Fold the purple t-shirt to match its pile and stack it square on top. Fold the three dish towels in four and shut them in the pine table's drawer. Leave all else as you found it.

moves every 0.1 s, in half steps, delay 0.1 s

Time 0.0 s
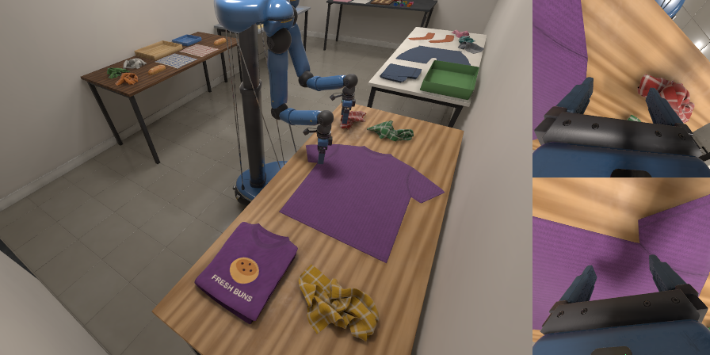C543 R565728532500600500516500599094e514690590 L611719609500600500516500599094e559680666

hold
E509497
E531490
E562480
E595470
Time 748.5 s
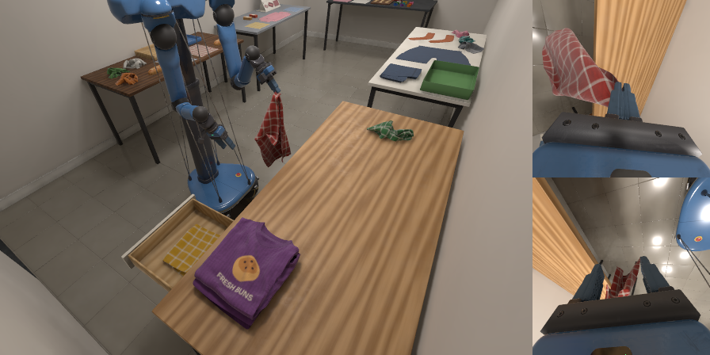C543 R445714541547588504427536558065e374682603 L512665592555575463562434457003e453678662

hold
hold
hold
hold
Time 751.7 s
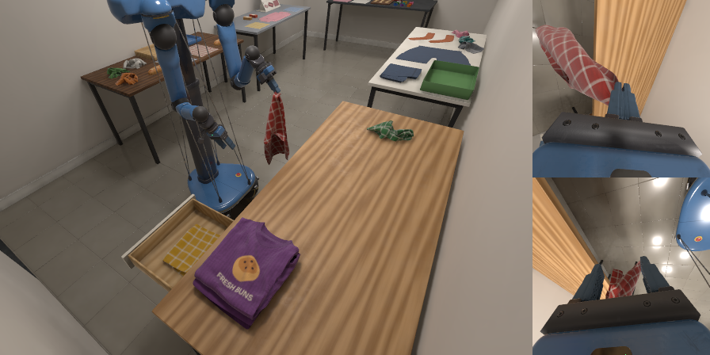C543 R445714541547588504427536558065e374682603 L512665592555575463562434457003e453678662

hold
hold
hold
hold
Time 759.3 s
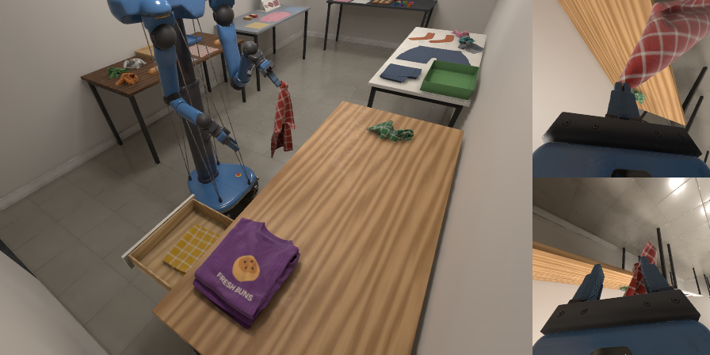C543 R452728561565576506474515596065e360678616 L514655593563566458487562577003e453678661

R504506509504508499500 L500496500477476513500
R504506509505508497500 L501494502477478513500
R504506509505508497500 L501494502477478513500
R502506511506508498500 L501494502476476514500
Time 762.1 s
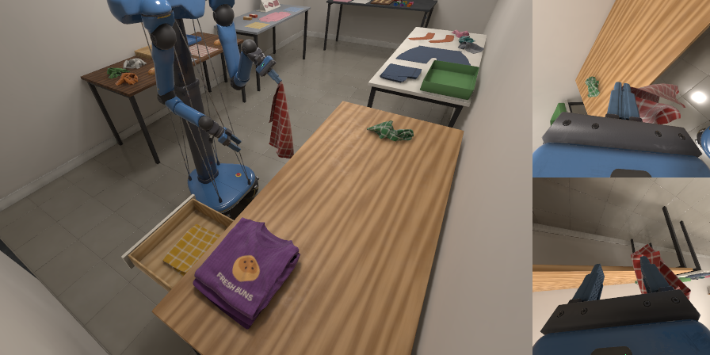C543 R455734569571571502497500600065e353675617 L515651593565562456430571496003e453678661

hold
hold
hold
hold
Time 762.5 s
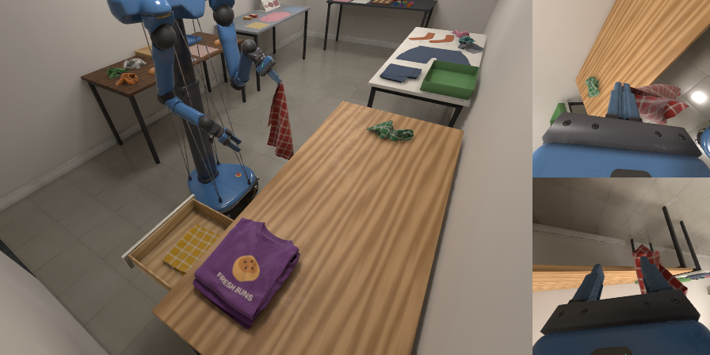C543 R455734569571571502497500600065e353675616 L515651593565562456430571496003e453678661

hold
hold
hold
hold
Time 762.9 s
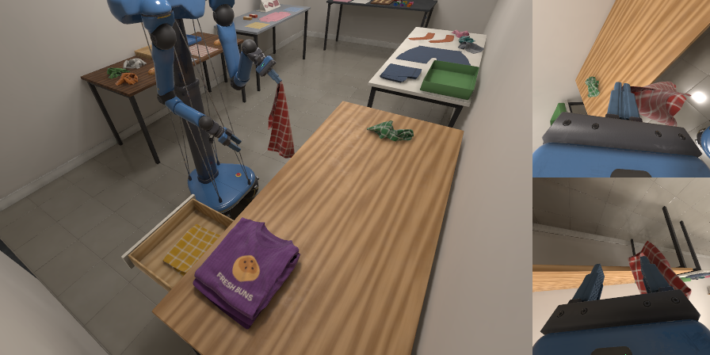C543 R455734569571571502497500600065e353675616 L515651593565562456430571496003e453678661

hold
hold
hold
hold
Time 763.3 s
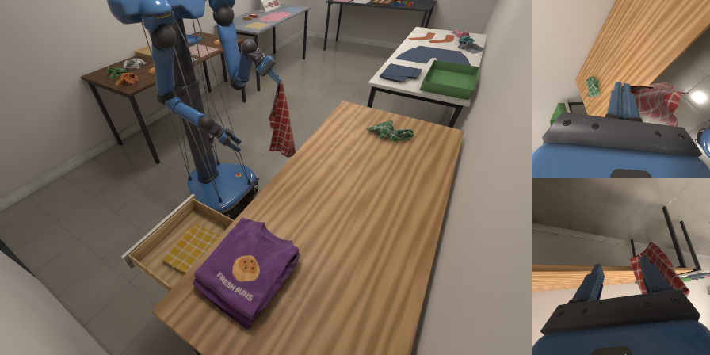C543 R455734569571571502497500600065e353675616 L515651593565562456430571496003e453678661

hold
hold
hold
hold
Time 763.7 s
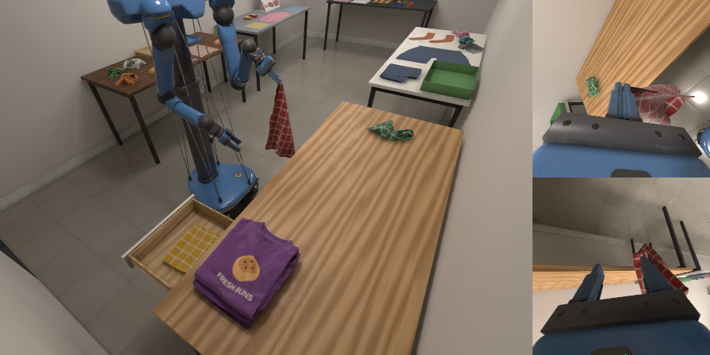C543 R455734569571571502497500600065e353675616 L515651593565562456430571496003e453678661

hold
hold
hold
hold
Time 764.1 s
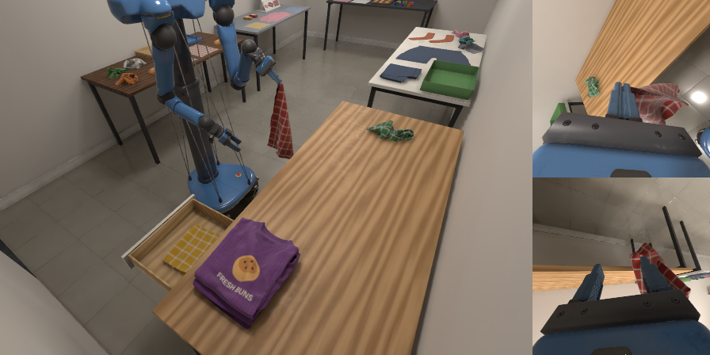C543 R455734569571571502497500600065e353675616 L515651593565562456430571496003e453678661

hold
hold
hold
hold
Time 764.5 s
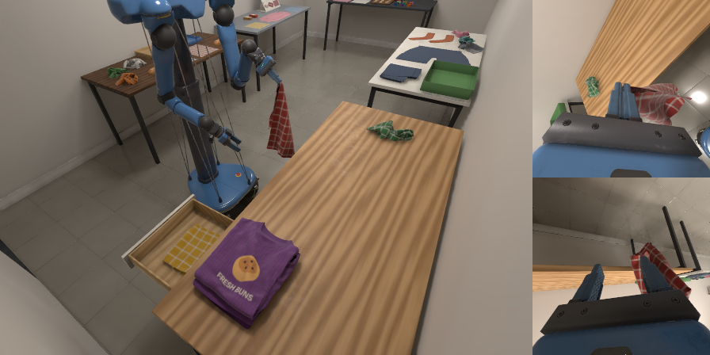C543 R455734569571571502497500600065e353675616 L515651593565562456430571496003e453678661

hold
hold
hold
hold
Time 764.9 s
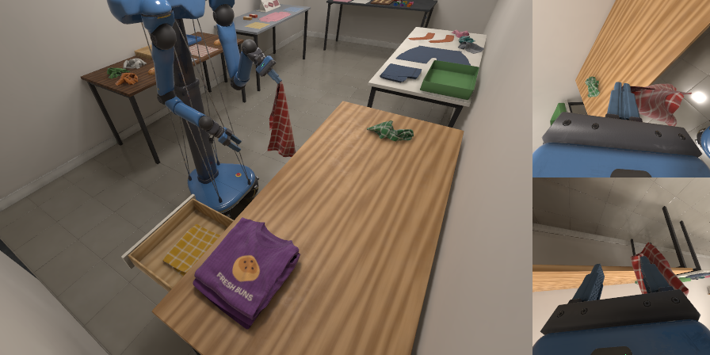C543 R455734569571571502497500600065e353675616 L515651593565562456430571496003e453678661

hold
hold
hold
hold
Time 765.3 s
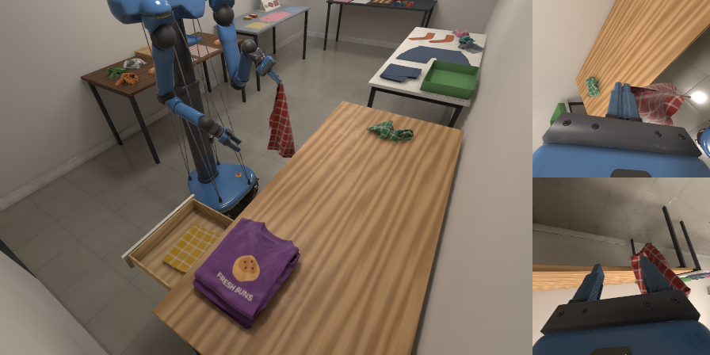C543 R455734569571571502497500600065e353675616 L515651593565562456430571496003e453678661

hold
hold
hold
hold
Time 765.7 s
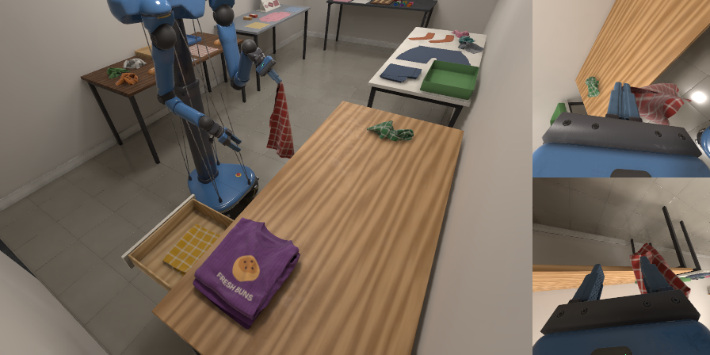C543 R455734569571571502497500600065e353675616 L515651593565562456430571496003e453678661

hold
hold
hold
hold
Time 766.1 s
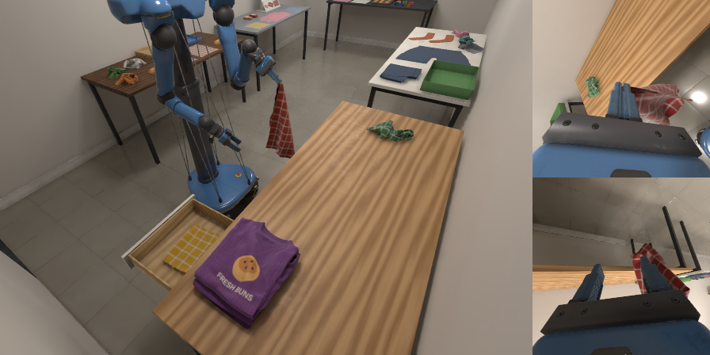C543 R455734569571571502497500600065e353675616 L515651593565562456430571496003e453678661

hold
hold
hold
hold
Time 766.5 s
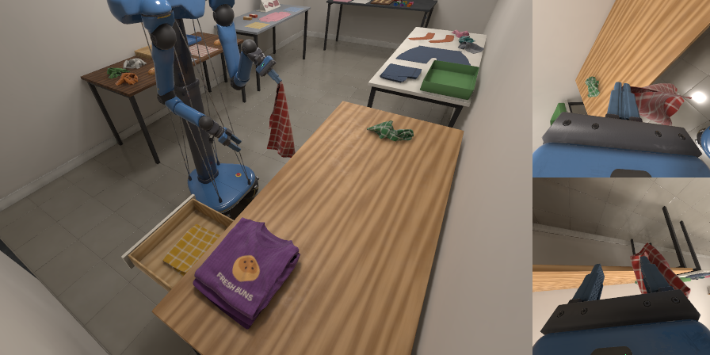C543 R455734569571571502497500600065e353675616 L515651593565562456430571496003e453678661

hold
hold
hold
hold
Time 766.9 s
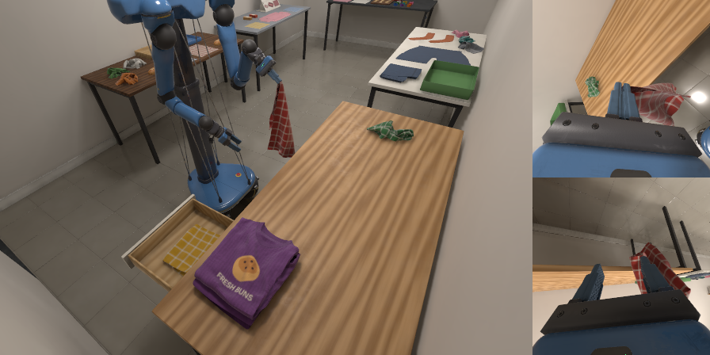C543 R455734569571571502497500600065e353675616 L515651593565562456430571496003e453678661

hold
hold
hold
hold
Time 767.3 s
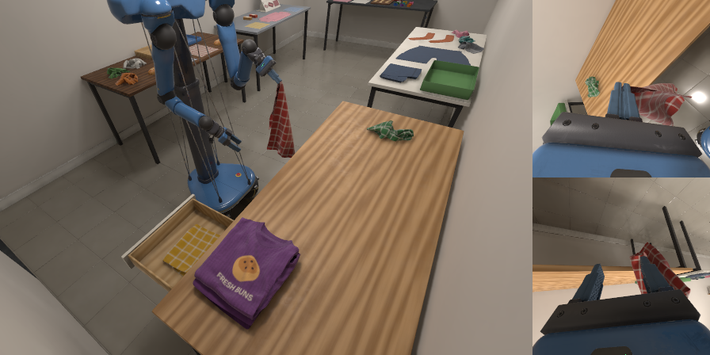C543 R455734569571571502497500600065e353675616 L515651593565562456430571496003e453678661

hold
hold
hold
hold
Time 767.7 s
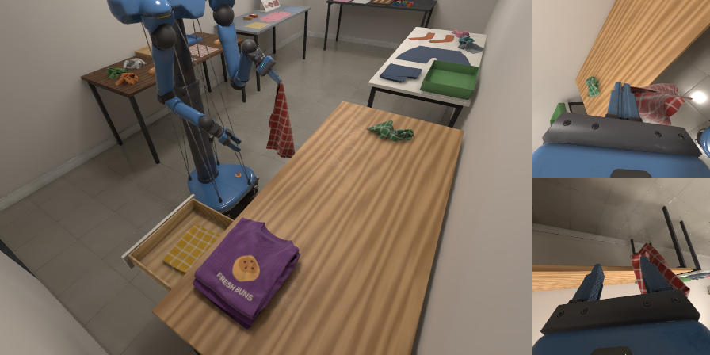C543 R455734569571571502497500600065e353675616 L515651593565562456430571496003e453678661

hold
hold
hold
hold
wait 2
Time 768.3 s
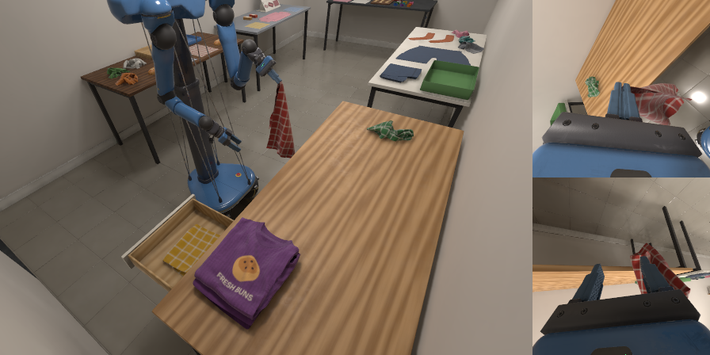C543 R455734569571571502497500600065e353675616 L515651593565562456430571496003e453678661

hold
hold
hold
hold
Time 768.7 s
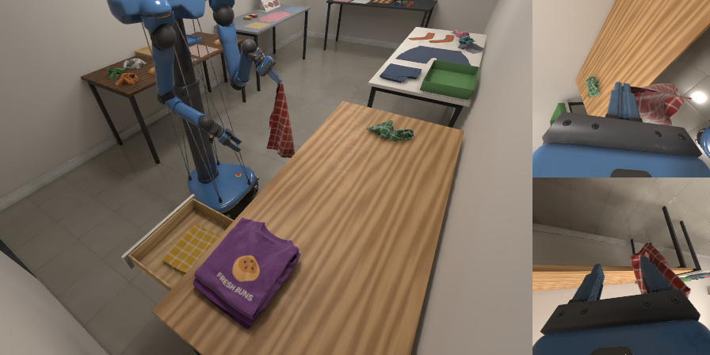C543 R455734569571571502497500600065e353675616 L515651593565562456430571496003e453678661

hold
hold
hold
hold
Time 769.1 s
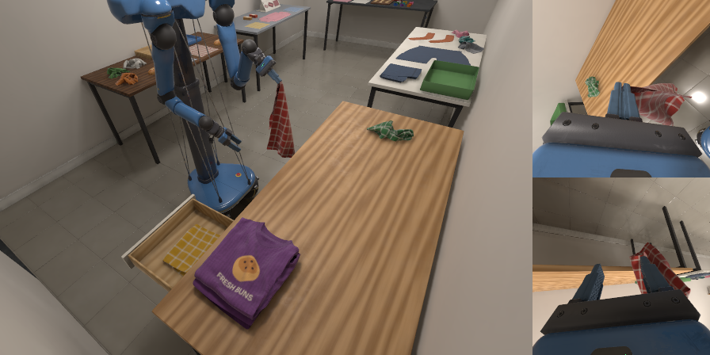C543 R455734569571571502497500600065e353675616 L515651593565562456430571496003e453678661

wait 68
R501498502
R511498509502502499500
R522500519502502499496
R535502530
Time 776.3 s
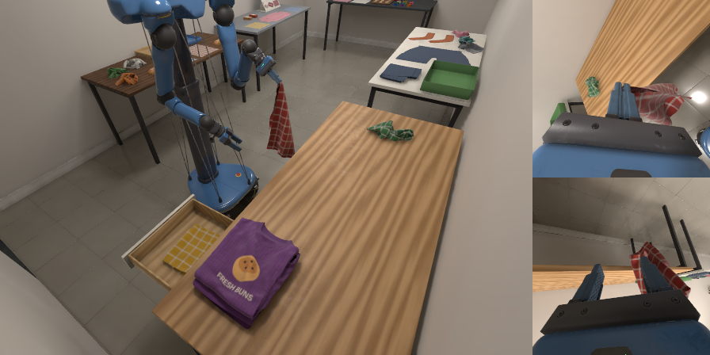C543 R458734571571570501498500600065e352676614 L515651593565562456430571496003e453678661

R542502537501502497494
R545502537501504497500
R545502535
R546504532501502497500
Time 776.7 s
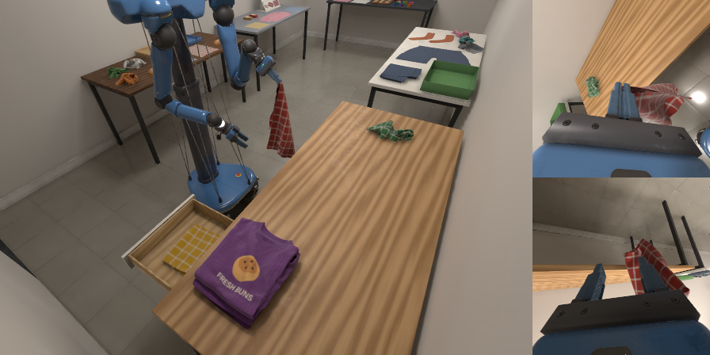C543 R467734578572570500500500600059e351677607 L515651593565562456430571496003e453678661

R545506530501504497496
R543508529
R543508529501502497500
R544512526501504497500
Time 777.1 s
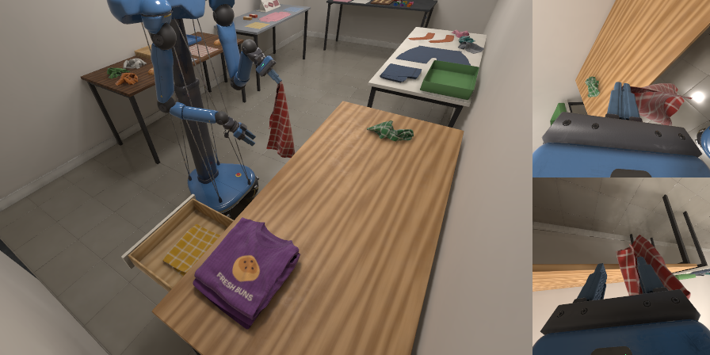C543 R478736585573568498503500600055e358679599 L515651593565562456430571496003e453678661

R546518525499504498495
R545526520499504498500
R543532517
R542534512502502499500
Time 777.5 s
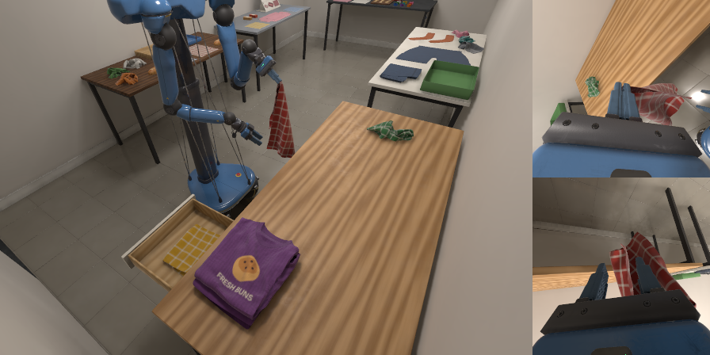C543 R488742590574567496506500600050e368681596 L515651593565562456430571496003e453678661

R542532508502502499497
R542534501
R539536497
R531528496
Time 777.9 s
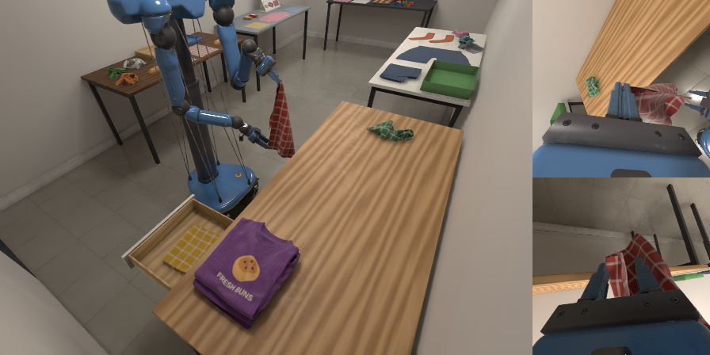C543 R497749591574567496507499600047e376682595 L515651593565562456430571496003e453678661

R519520497
R508510497
hold
hold
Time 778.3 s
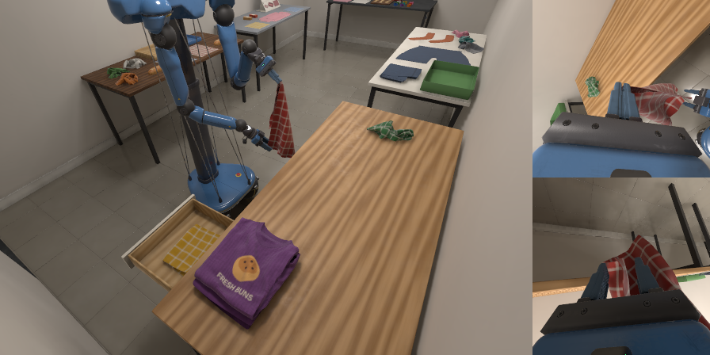C543 R500753590574567496507499600047e383682595 L515651593565562456430571496003e453678661

R500500500500500500483
R500500500
hold
hold
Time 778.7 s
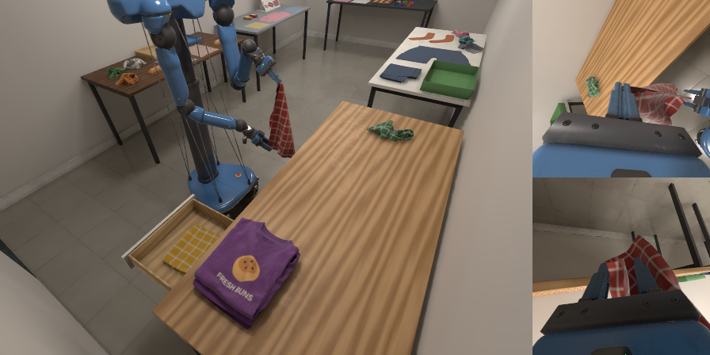C543 R500753590574567496507499600031e383682595 L515651593565562456430571496003e453678661

hold
hold
R500498500500500500485
hold
R500500500
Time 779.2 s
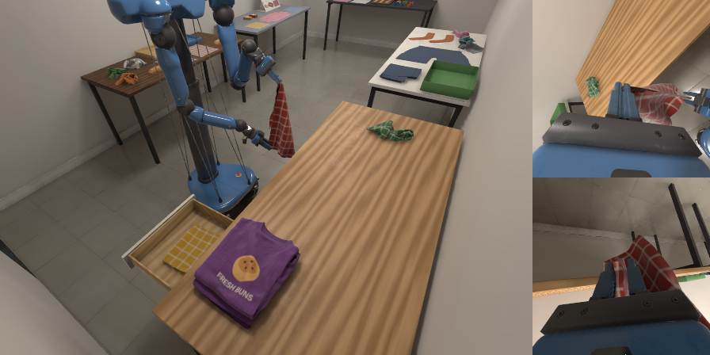C543 R500753590574567496507499600016e383682595 L515651593565562456430571496003e453678661

hold
R500500500500500500485
hold
hold
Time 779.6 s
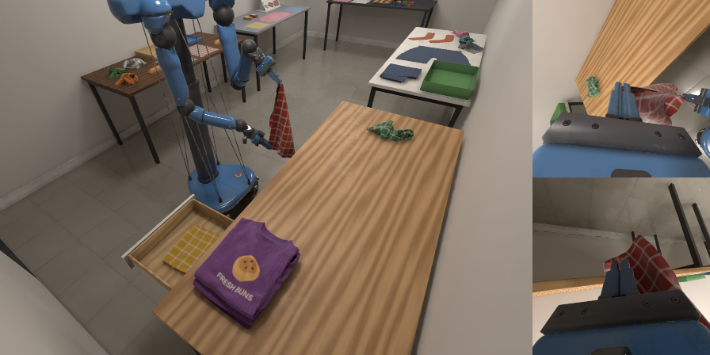C543 R500753590574567496507499600006e383682595 L515651593565562456430571496003e453678661

hold
hold
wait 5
R492496488495498503500 L501500504505504497500
R482494474491496504500 L503504508508508494500
